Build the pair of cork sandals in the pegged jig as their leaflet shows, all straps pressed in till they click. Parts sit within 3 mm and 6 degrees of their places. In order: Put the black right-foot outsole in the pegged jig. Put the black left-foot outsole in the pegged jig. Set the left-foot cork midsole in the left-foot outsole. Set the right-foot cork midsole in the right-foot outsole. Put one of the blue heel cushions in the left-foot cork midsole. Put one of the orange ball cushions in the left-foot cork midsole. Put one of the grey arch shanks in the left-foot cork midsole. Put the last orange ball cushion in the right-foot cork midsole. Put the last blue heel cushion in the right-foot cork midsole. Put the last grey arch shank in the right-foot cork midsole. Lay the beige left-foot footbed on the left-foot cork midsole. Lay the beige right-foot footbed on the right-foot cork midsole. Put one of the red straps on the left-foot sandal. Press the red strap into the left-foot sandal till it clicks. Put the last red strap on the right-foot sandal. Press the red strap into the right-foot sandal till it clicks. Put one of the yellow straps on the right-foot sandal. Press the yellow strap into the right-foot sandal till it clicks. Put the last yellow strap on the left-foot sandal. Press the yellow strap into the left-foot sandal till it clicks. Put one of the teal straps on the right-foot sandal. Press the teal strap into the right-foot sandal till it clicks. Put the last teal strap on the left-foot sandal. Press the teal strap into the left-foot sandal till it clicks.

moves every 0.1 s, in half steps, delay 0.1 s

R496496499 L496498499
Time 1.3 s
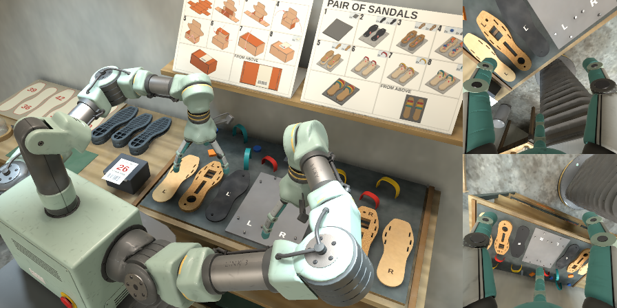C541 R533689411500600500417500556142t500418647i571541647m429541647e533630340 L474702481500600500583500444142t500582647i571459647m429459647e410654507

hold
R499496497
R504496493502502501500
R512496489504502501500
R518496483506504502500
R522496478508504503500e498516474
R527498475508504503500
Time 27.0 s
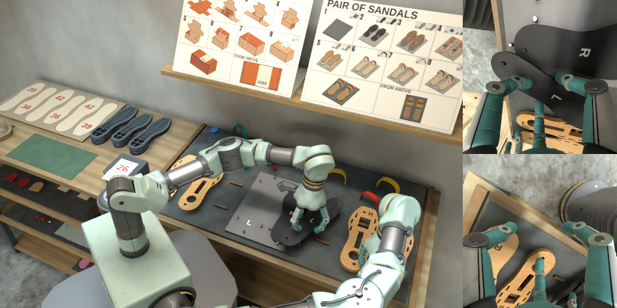C541 R589751414486598487407491535084t500450647i543525647m456525646e559699362 L549750460491599486483513598049t500537646i518488643m466479647e492710497

L410498554501476504500
L397500562501472504500
L385500571501470504500
L380502574501468504500e402522591
L385502571500468506500
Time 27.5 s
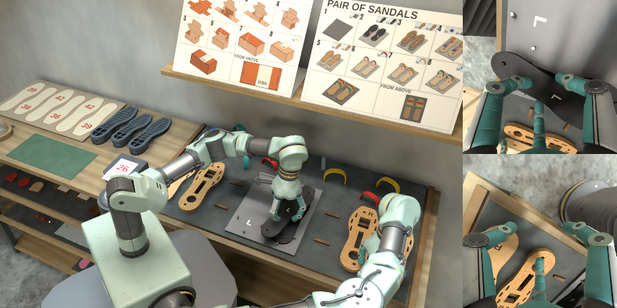C541 R589751414486598487407491535084t500450647i543525647m456525646e559699362 L531751471491598484465512593049t500537646i518488643m466479647e479715514

L396504564500470506500
L413508553500476506500
L428510543501480504500
L447514531499486502500
L463514523499490502500
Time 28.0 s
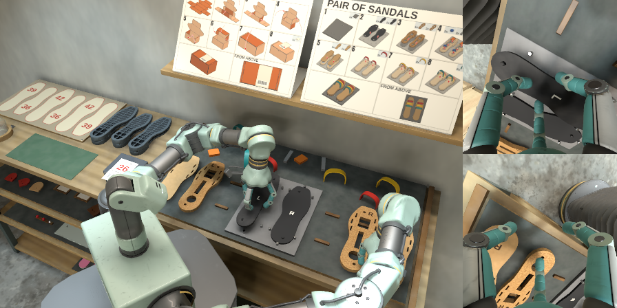C541 R589751414486598487407491535084t500450647i543525647m456525646e559699362 L510752484491598483447510584049t500537646i518488643m466479647e460719529

L479510512500494500500
hold
hold
hold
hold
hold
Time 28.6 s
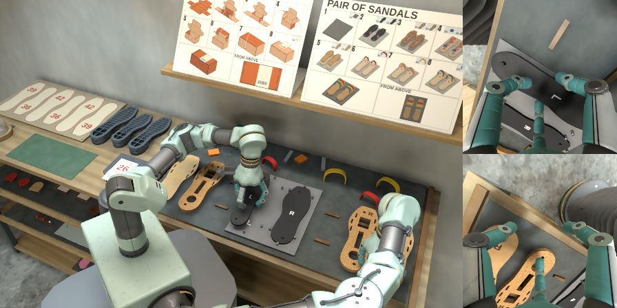C541 R589751414486598487407491535084t500450647i543525647m456525646e559699362 L506755487492598482443510581049t500537646i518488643m466479647e455722531

Lt500492498i499499500m508511497
L501498498
hold
hold
hold
hold
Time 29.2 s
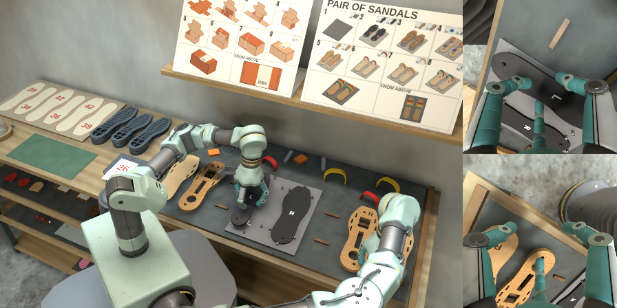C541 R589751414486598487407491535084t500450647i543525647m456525646e559699362 L506755487492598482443510581049t500537646i518488643m466479647e455722531

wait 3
L510496495500502500500
L522498492
L533498490500504500500
L535500489m508509497
L528500491
L520502492501502498500
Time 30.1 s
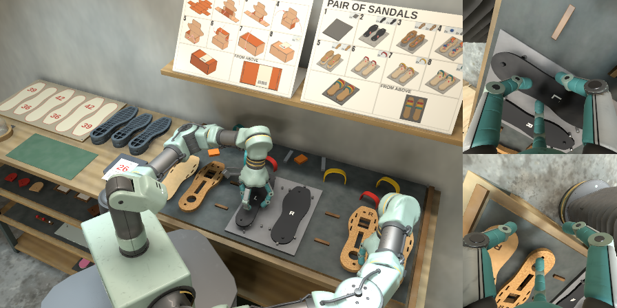C541 R589751414486598487407491535084t500450647i543525647m456525646e559699362 L511755486491598482444510582049t500537646i518488643m466479647e459721529

L510508495m509510497
L505512497
L501514498
L496510499500500500500
hold
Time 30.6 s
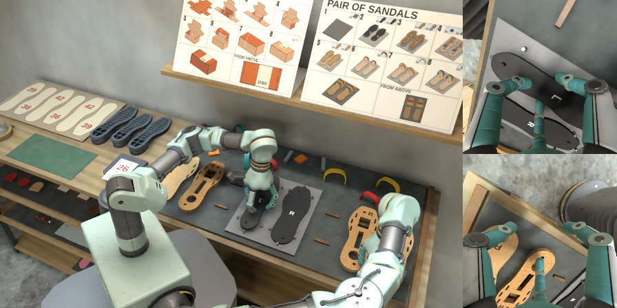C541 R589751414486598487407491535084t500450647i543525647m456525646e559699362 L514757485491598482445510583050t500537646i518488643m466479647e461722528

L496500499
L498498499
Li500501500m509509497
hold
hold
L498498499t500496499m504505499
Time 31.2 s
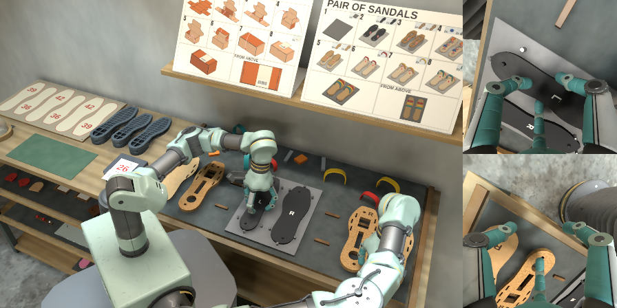C541 R589751414486598487407491535084t500450647i543525647m456525646e559699362 L514758485491598482445510583049t500537646i518488643m466479646e461723528

Lt500499500i500499500m499500500
Lt500501500i501499500m498499500
Lt500502500i503498500m497499500
Lt500504500i504497501m496499500
Lt500508500i514492502m493497500
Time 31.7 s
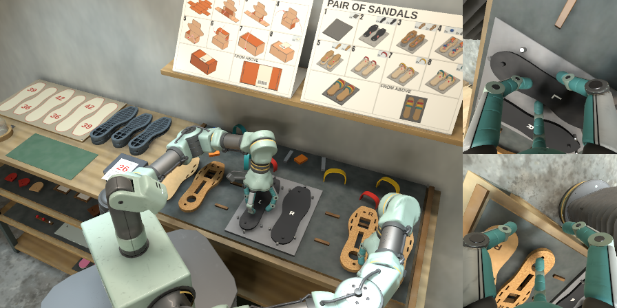C541 R589751414486598487407491535084t500450647i543525647m456525646e559699362 L514758485491598482445510583053t500539646i518488643m465477646e461723528

Lt500514500i522488503m487495500
Lt500514500m486495500
Lt500512500i514494502m487496500
Lt500507500m490497500
Lt500498500m498500500
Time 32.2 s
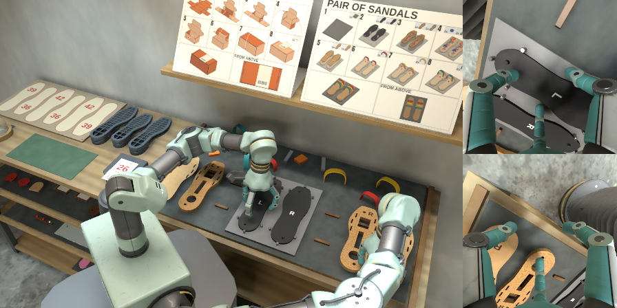C541 R589751414486598487407491535084t500450647i543525647m456525646e559699362 L514758485491598482445510583087t500555646i540476646m454473646e461723528

Li498501500m504502500
Lt500491500i493504499m510506500
Lt500489500i488507498m514508499
Lt500489500m513508499
Li491505499
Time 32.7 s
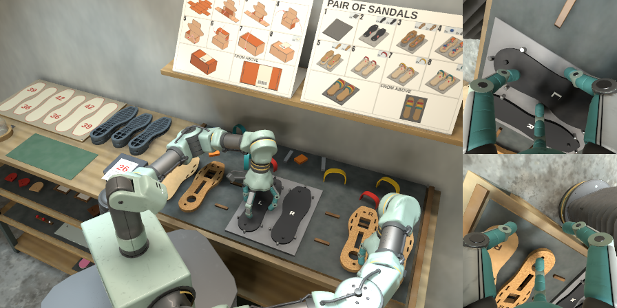C541 R589751414486598487407491535084t500450647i543525647m456525646e559699362 L514758485492598482445510583077t500551646i537479646m459476646e461723528

L497492497t500503500i511494501m495498500
L497482497t500504500m493498501
L497468497t500505500m492497500
L498458499t500502500m496499500
L498460499m500499500
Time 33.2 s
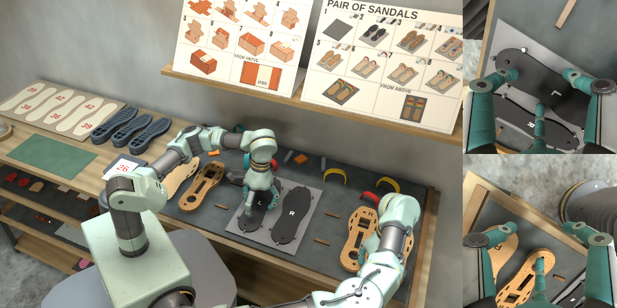C541 R589751414486598487407491535084t500450647i543525647m456525646e559699362 L514756485491598482445510583083t500550647i542476646m456475647e461721528

L498474499t500499500m502501500
hold
hold
hold
hold
hold
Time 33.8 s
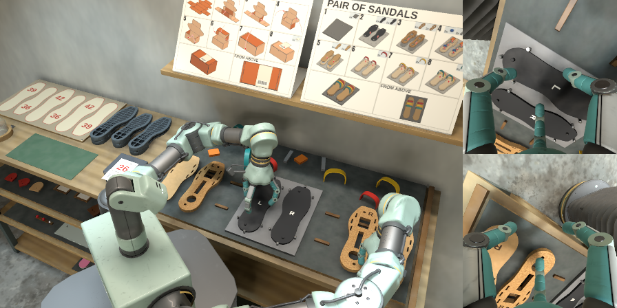C541 R589751414486598487407491535084t500450647i543525647m456525646e559699362 L514751485491598482445510583084t500550647i543475646m457475647e461718528

hold
R497498516503500499500t500492500i508505500m493504500 L483498507502496501500t500508500i507496500m493496500
R495498534503500497500t500484500i515509500m486508500 L465498516504492499500t500516500i514492500m486492500
R493498559506502494500 L444498528506484500500
R489498576507502492500 L429498535509480499500i509495500
R490498594510502489500 L411498544511474499500
R488500606510502489500 L397498550515470499500e402494539
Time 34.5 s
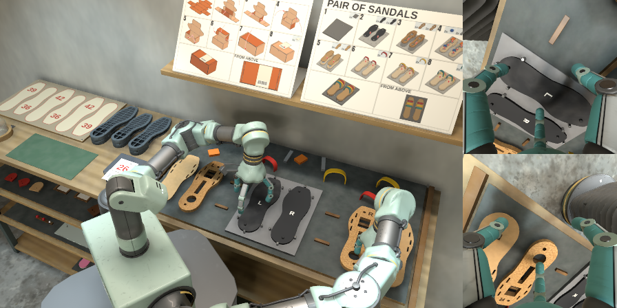C541 R588751422488599490407493535115t500435647i557533647m443532647e559699368 L507752489493599485439508579114t500565647i556468646m444468647e455718531

R489504608511502487500 L385498554515466499500e385490540
R490508604510502489500 L380498557515466499500
R493512590510502489500 L387502555513466498500
R494514574510502491500 L397504550511470498500
R497516554 L415510541511474498500
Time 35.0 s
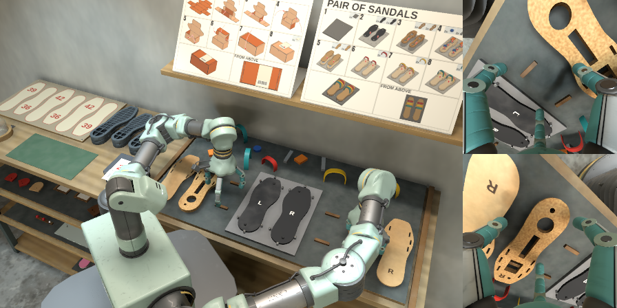C541 R587753444496600497407498536117t500434647i558533647m442533646e555702384 L484752501497600494423502563116t500566647i558467646m443467647e431717539

R499516535504502495500 L430512531509478497500
R500512519 L449516521507484498500
L464516513505488497500
L481512506
hold
